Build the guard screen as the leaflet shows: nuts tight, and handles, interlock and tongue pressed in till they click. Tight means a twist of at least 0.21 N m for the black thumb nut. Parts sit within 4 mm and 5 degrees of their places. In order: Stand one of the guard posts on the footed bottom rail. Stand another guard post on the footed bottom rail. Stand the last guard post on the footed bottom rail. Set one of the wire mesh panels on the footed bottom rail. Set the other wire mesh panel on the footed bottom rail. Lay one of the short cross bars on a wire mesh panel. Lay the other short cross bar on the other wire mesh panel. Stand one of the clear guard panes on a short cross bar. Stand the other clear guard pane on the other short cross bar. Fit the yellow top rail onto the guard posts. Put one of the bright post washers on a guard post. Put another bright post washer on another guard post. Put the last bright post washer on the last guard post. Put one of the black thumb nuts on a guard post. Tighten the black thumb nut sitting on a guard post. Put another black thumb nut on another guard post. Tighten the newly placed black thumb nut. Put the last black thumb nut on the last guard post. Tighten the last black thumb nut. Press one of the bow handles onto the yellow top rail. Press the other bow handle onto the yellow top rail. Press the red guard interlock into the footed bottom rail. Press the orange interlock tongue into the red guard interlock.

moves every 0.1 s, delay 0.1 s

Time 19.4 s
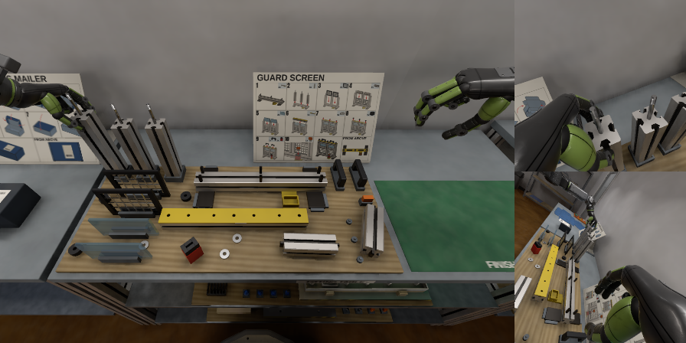C549 R585570341468594511412466533046t515516624i523577625m506577625r490540566l479539559e629560262 L385591377541591500500500400038t516480624i524427625m506427625r490457556l478458551e380556280 E500549

L506448480e491480486
L509450477e491482485
L513451477t503476494i499513497
L516453477
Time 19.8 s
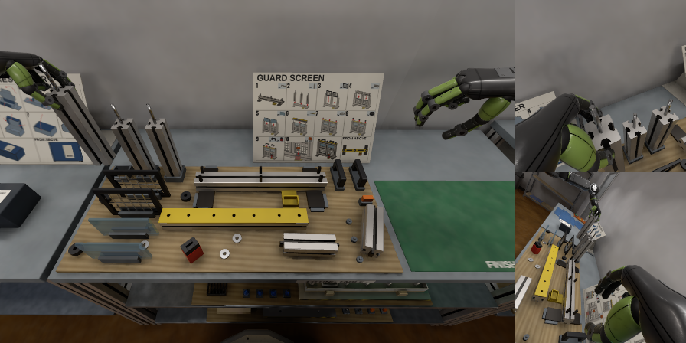C549 R585570341468594511412466533046t515516624i523577625m506577625r490540566l479539559e629560262 L388573370541591500500500400037t516479624i523427625m506427625r490457556l478458551e376550274 E500549

L519453477
L523455477
L527457477
L530460478
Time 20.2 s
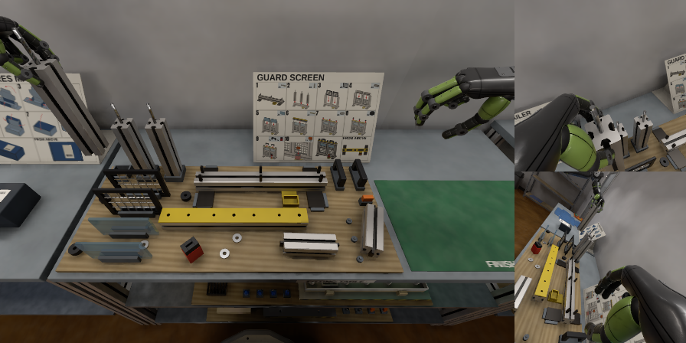C549 R585570341468594511412466533046t515516624i523577625m506577625r490540566l479539559e629560262 L399552360541591500500500400037t516479624i523427625m506427625r490457556l478458551e374544269 E500549

L533462479
L538464480e503486502
L541467482e505485505
L543471484e507486509
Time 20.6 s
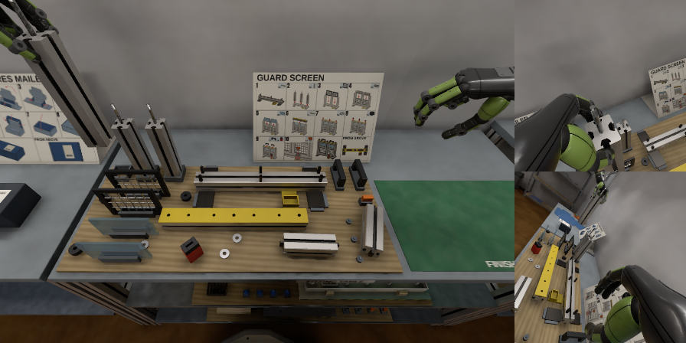C549 R585570341468594511412466533046t515516624i523577625m506577625r490540566l479539559e629561262 L412539353542591500500500400037t516479624i523427625m506427625r490457556l478458551e374540269 E500549

L544474485e509487512
R500499499 L546476486e511485514
L548479487e513485515
L549481488e515484517
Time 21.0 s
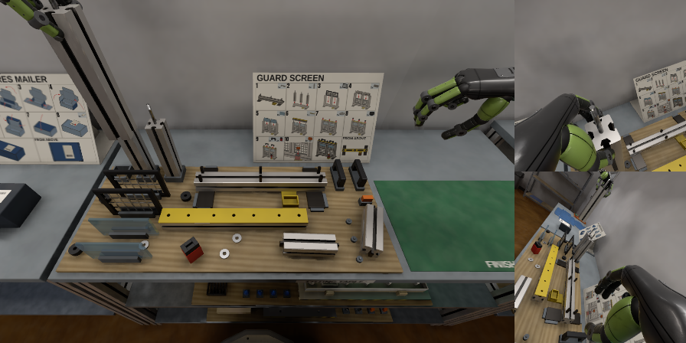C549 R585570341468594511412466533046t515516624i523577625m506577625r490540566l479539559e629561262 L434528346542591500500500400037t516479624i523427625m506427625r490457556l478458551e379532274 E500549

L549484489e517483518
L550486491e520483519
L551490493e523483520
L552492495e525484521
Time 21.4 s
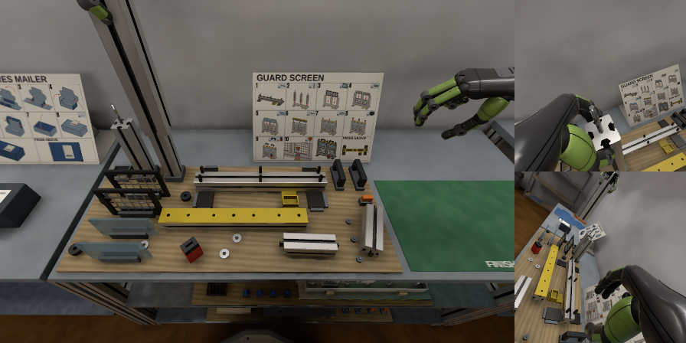C549 R585570341468594511412466533046t515516624i523577625m506577625r490540566l479539559e629560262 L456522343542591500500500400037t516479624i523427625m506427625r490457556l478458551e387525282 E500549

L552494496t502476493e527484521
L551498498e528486520
L551501499e531487520
L550505502e533489520
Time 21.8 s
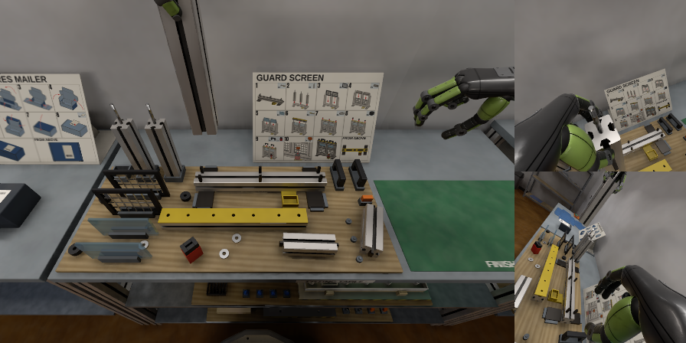C549 R585571341468594511412466533046t515516624i523577625m506577625r490540566l479539559e628561262 L479522343542591500499500400037t515479624i523427625m506427625r490457556l478458551e399519291 E500549

L550508504e534492519
L548512506e535495519
L547515508e535498518
L544518510e535501517
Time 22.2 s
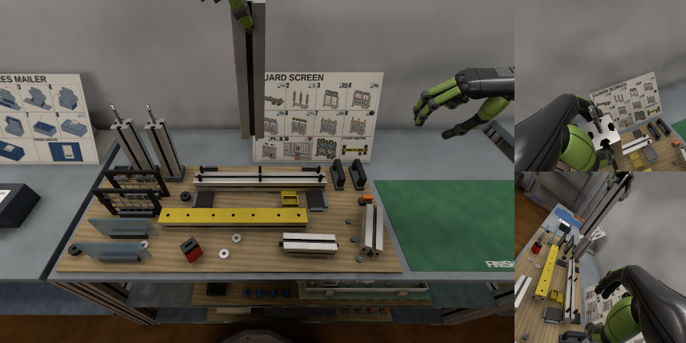C549 R585571341468594511412466533046t515516624i523577625m506577625r490540566l479539559e628560262 L501528346542591500499500400037t515479624i523427625m506427625r490457556l478458551e414516299 E500549

L543521511e536504516
L541523513e536506515
L539525514e536508514
L537528516e535511513
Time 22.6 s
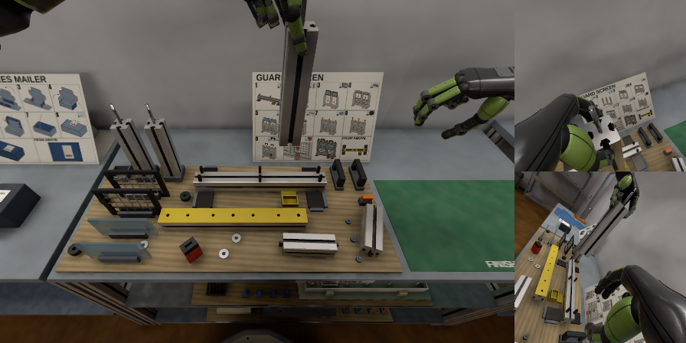C549 R585570341468594511412466533046t515516624i523577625m506577625r490540566l479539559e628561262 L517537351542591500499500400037t515479624i523427625m506427625r490457556l478458551e425518304 E500549

L536529517e535514511
L534531517e535516510
L532532517e535518509
L528532517e532518507
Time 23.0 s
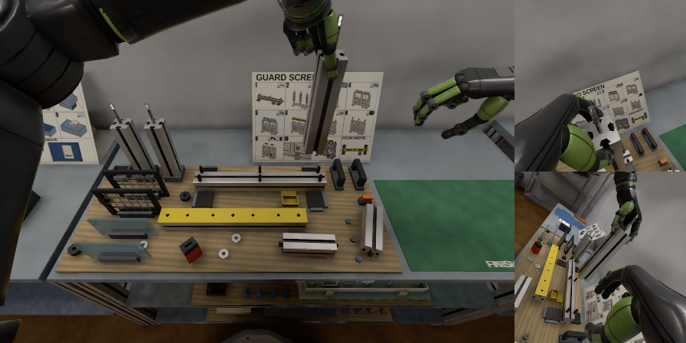C549 R585570341468594511412466533046t515516624i523577625m506577625r490540566l479539559e628560262 L535553360542591499499500400037t515479624i523427625m506427625r490457556l478458551e443525310 E500549

L524532516e529519505
L518528512e523516503
L512522509
L506516506
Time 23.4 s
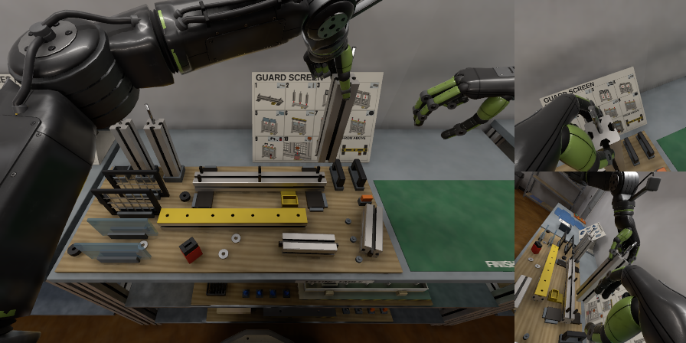C549 R584571341468594511412466533046t515516624i523577625m506577625r490540566l479539559e628560262 L545567366542591500499500400037t515479624i523427625m506427625r490457556l478458551e453532311 E500549

L503513503
L500510500
L499509498
hold
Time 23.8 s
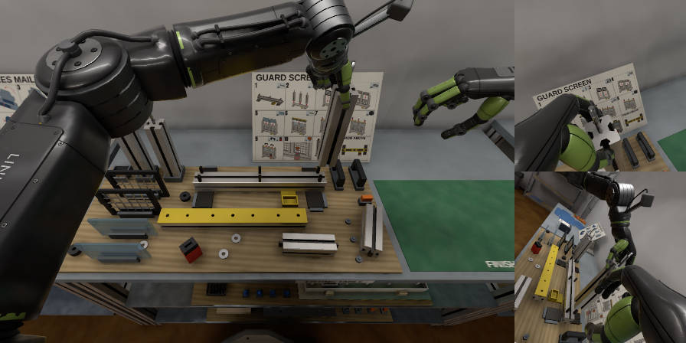C549 R584570341468594511412466533046t515516624i523577625m506577625r490540566l479539559e628560262 L546573367542591500499500400037t515479624i523427625m506427625r490457556l478458551e454535312 E500549

L498499499
hold
hold
hold
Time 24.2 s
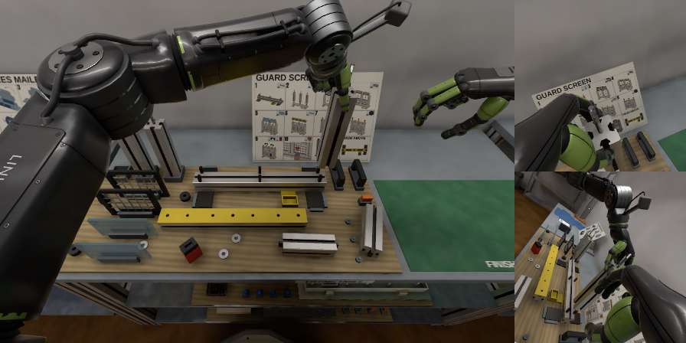C549 R584571341468594511412466533046t515516624i523577625m506577625r490540566l479539559e628560262 L546573367542591500499500400037t515479624i523427625m506427625r490457556l478458551e454536312 E500549

hold
hold
L497497498
hold
hold
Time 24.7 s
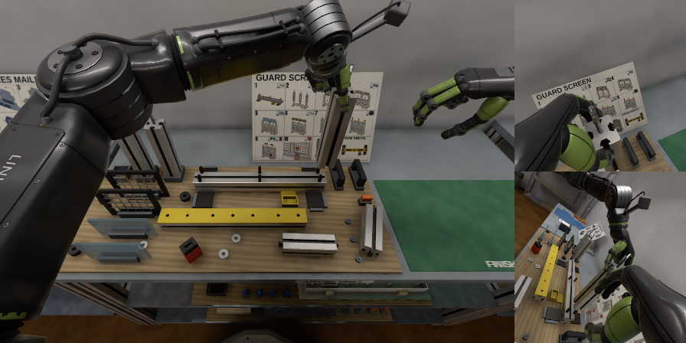C549 R584571341468594511412466533046t515516624i523577625m506577625r490540566l479539559e628560262 L546573367542591500499500400037t515479624i523427625m506427625r490457556l478458551e453536312 E500549

hold
L498501499
L498505499
L498507498
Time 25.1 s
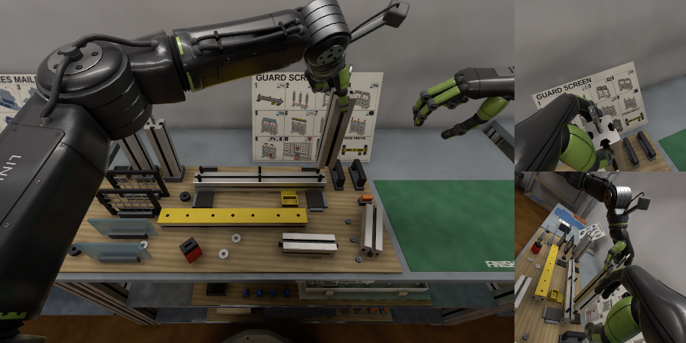C549 R584571341468594511412466533046t515516624i523577625m506577625r490540566l479539559e628560262 L545574367542591500499500400037t515479624i523427625m506427625r490457556l478458551e453536312 E500549

L498506498
L498505498
L498503499
hold
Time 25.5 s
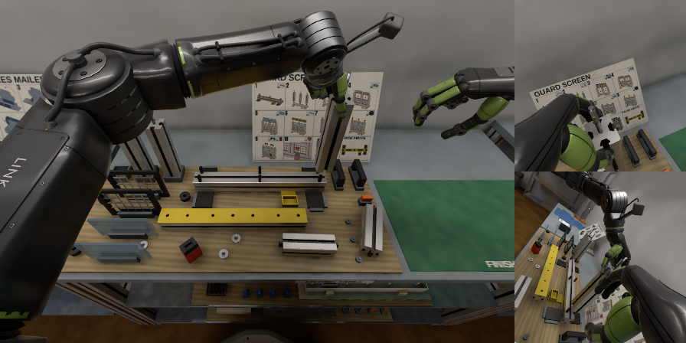C549 R584571341468594511412466533046t515516624i523577625m506577625r490540566l479539559e628560262 L545578367542591500499500400037t515479624i523427625m506427625r490457556l478458551e453538312 E500549

L499499498
L499498498
hold
hold
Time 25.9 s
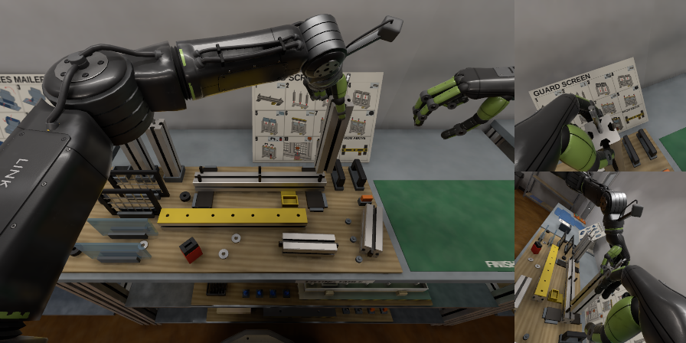C549 R584571341468594511412466533046t515516624i523577625m506577625r490540566l479539559e628560262 L545578367542591500499500400037t515479624i523427625m506427625r490457556l478458551e453538313 E500549

L498499498
L497500499
L497501499
L497501499500501500500
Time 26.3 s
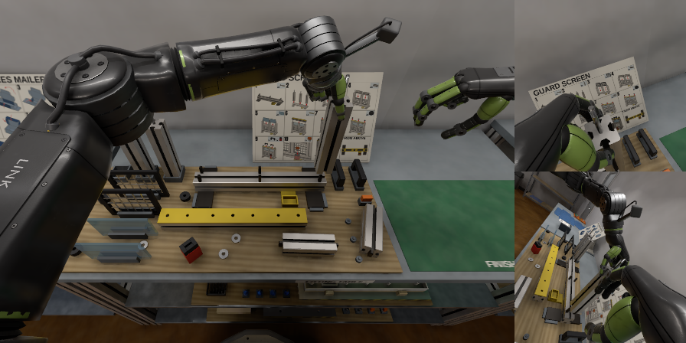C549 R584571341468594511412466533046t515516624i523577625m506577625r490540566l479539559e628560262 L545579367542591500499500400037t515479624i523427625m506427625r490457556l478458551e453539313 E500549

L497501499
L497500500501501500500
L498499499
hold
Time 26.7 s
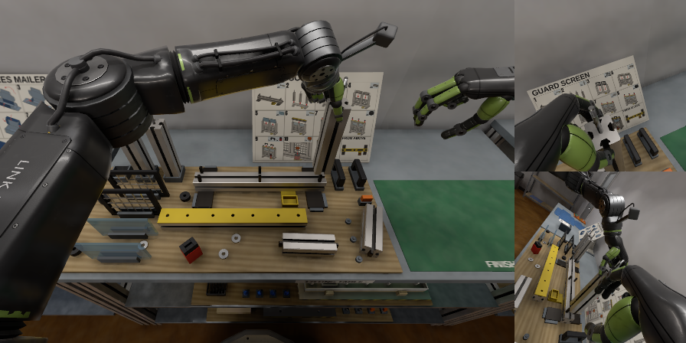C549 R584571341468594511412466533046t515516624i523577625m506577625r490540566l479539559e628560262 L545581367542591500497501400037t515479624i523427625m506427625r490457556l478458551e452540313 E500549

hold
hold
Lt503477494i500513497m499512495
hold
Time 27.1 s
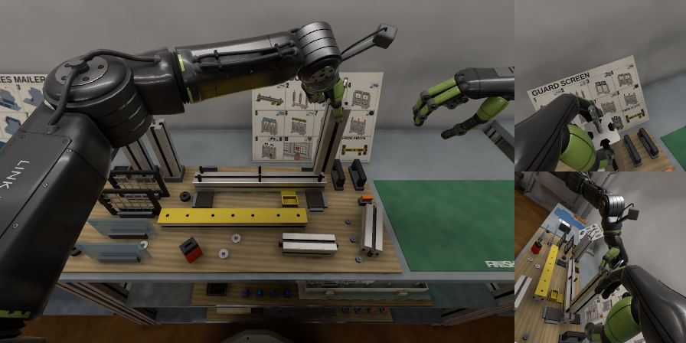C549 R584571341468594511412466533046t515516624i523577625m506577625r490540566l479539559e628560262 L545581367542591500497501400037t515479624i524427625m506427625r490457556l478458551e452540313 E500549

hold
L499498499
hold
hold
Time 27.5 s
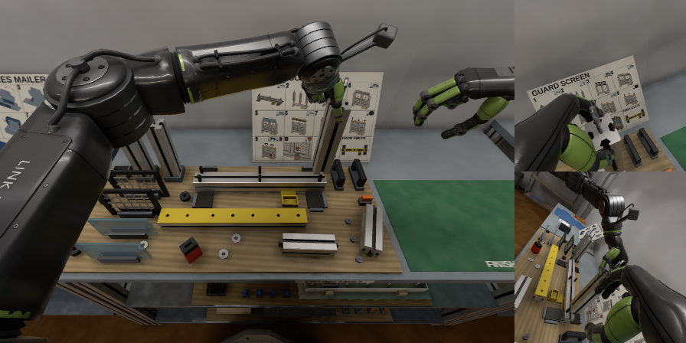C549 R584571341468594511412466533046t515516624i523577625m506577625r490540566l479539559e628560262 L545581367542591500497501400037t515479624i525427625m506427625r490457556l478458551e452540313 E500549

L498501498
L498504498
L498505499
L499505499
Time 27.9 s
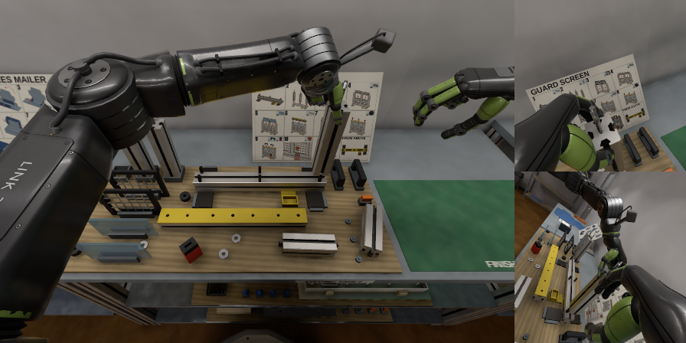C549 R584571341468594511412466533046t515516624i523577625m506577625r490540566l479539559e628560262 L545583367542591500497501400037t515479624i525427625m506427625r490457556l478458551e452541313 E500549

hold
hold
hold
L498502498
L498508498e502502500
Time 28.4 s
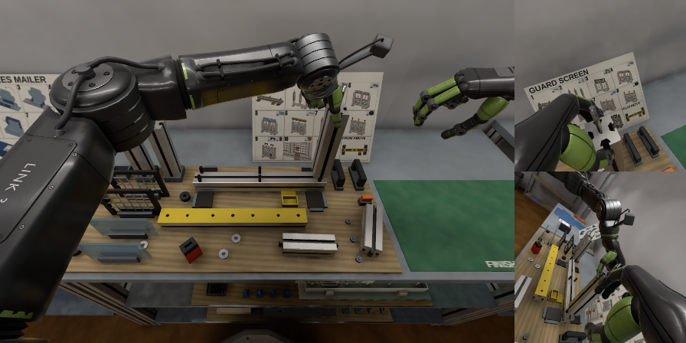C549 R584571341468594511412466533046t515516624i523577625m506577625r490540566l479539559e628560262 L545584367542591500497501400037t515479624i525427625m506427625r490457556l478458551e452542313 E500549

L499510499
L499507499500500500500
L499505499
L499504499
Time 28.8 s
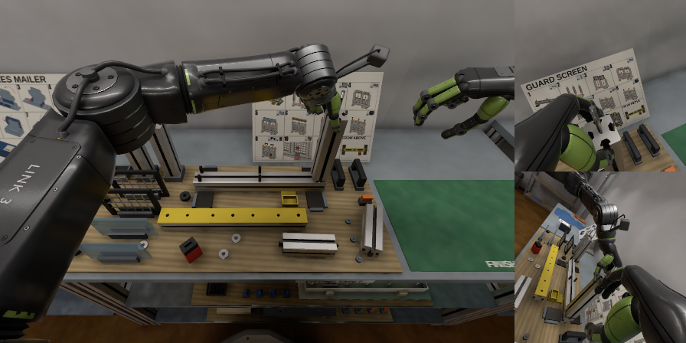C549 R584570341468594511412466533046t515516624i523577625m506577625r490540566l479539559e628560262 L545588367542591499497501400037t515479624i525427625m506427625r490457556l478458551e452543313 E500549

hold
hold
L498498498
hold
L498499499t503482496i498510498m500509497
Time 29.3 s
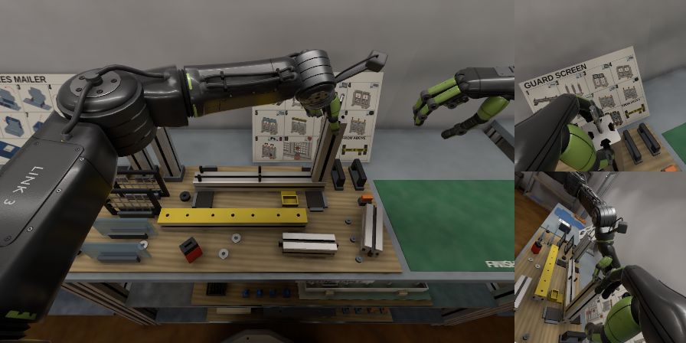C549 R585570341468594511412466533046t515516624i523577625m506577625r490540566l479539559e628560262 L545590367542591499497501400037t516480624i524427625m506427625r490457556l478458551e452544313 E500549

Lt501494499i499503499m500503499
Lt500501500i500499500m500499500
Lt500503500i501497500m500497500
Lt500504500i501495500m500495500
Lt499508500i500492500m500492500r500502504l500502504
Li499495500m500495500r500501504l500501503
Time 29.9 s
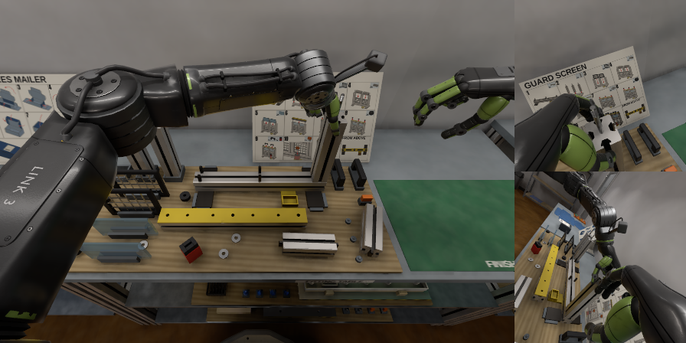C549 R585570341468594511412466533046t515516624i523577625m506577625r490540566l479539559e628560262 L545590368542591499497501400046t516484624i525422625m506423625r490457556l478458551e452544314 E500549

L499499498t500503500r500502507l501502506
L499497498t500502500i499498500m500498500l501500503
L499484498i500498500r500500504l500500503
L496470498r500500502l500500502
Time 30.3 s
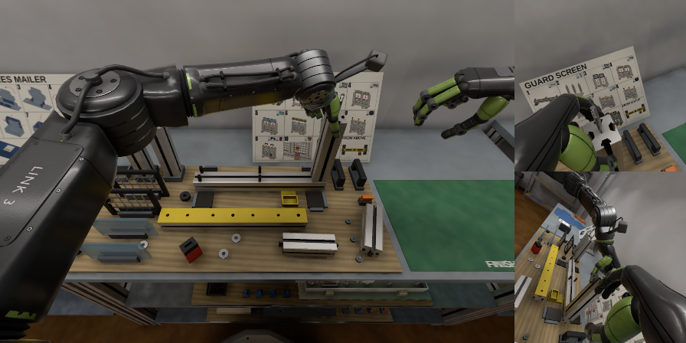C549 R585570341468594511412466533046t515516624i523577625m506577625r490540566l479539559e628560262 L545589367542591499497500400056t515489624i524418625m506418625r490460563l478460557e452544313 E500549

L479471497r500500502
L461481496e465488500
L450491499r500500501l501500501
L447497501r500500501
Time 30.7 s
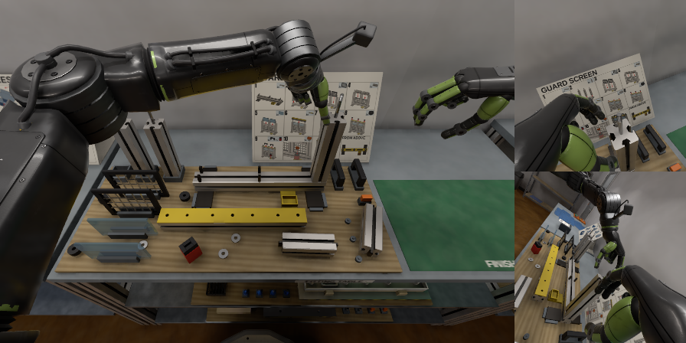C549 R584570341468594511412466533046t515516624i523577625m506577625r490540566l479539559e628560262 L531579367542591500498501400058t515490624i524417625m506417625r490459565l478460559e438538313 E500549

L447499503
L448498505l500501501e457501491
L448497506e460500489
L448496507e463502488
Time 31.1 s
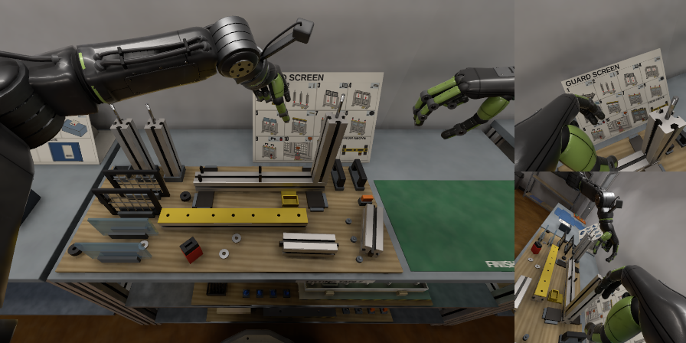C549 R585570341468594511412466533046t515516624i523577625m506577625r490540566l479539559e628560262 L509579369542591500498501400058t515490624i524417625m506417625r490460566l479461560e419539309 E500549

L447496507e465505487
L447496508e468504486
L447496509e469503484
L448495509
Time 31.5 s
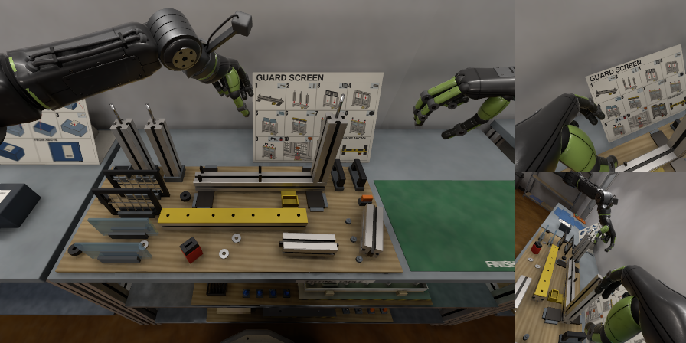C549 R585570341468594511412466533046t515516624i523577625m506577625r490540566l479539559e628560262 L490578373542591500498501400058t515490624i524417625m506417625r490460566l478461560e408540304 E500549

L448495509
L448496509
L447496508
L447497508e482502485
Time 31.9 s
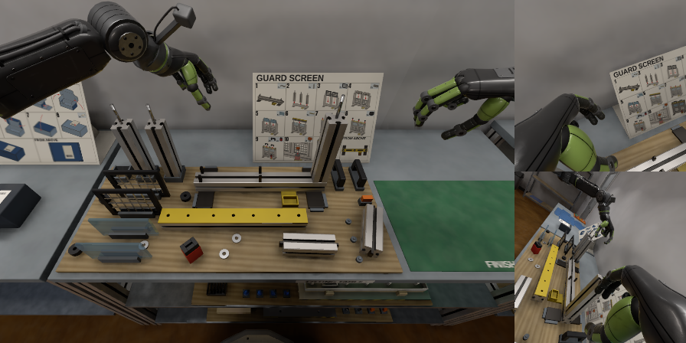C549 R585571341468594511412466533046t515516624i523577625m506577625r490540566l479539559e628561262 L467577377542591500498501400058t515490624i524417625m506417625r490460566l478461560e396543297 E500549

L447497508
L448497507500499500500
L448499506
L447501505
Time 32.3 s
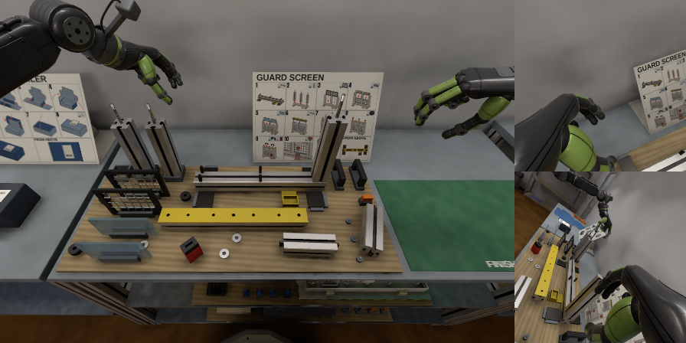C549 R585570341468594511412466533046t515516624i523577625m506577625r490540566l479539559e628560262 L442576381542591500499500400058t515490624i524417625m506417625r490460566l478461560e387545289 E500549

L447503503
L448507501e491505490
L449512498e491505490
L452517495500500500500
